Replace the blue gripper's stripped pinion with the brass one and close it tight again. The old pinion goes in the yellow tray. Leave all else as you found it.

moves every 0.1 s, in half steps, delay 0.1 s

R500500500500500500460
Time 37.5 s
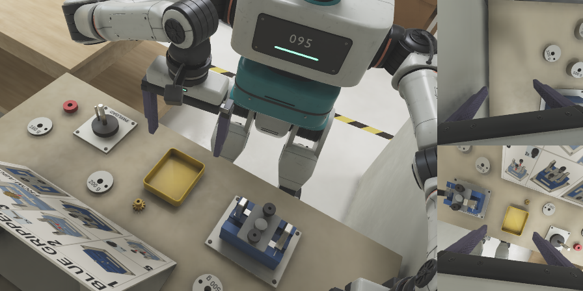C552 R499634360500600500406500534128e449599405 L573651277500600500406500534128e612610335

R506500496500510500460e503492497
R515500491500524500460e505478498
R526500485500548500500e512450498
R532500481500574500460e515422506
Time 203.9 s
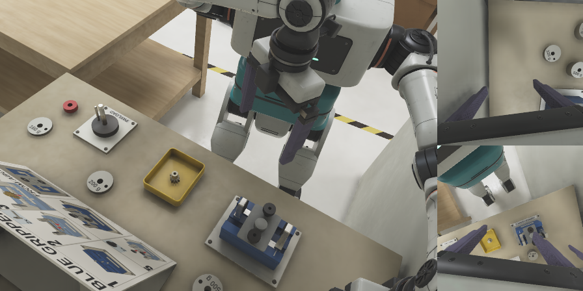C552 R537621358500600500549500413128e474567397 L573651277500600500406500534128e612610335

done
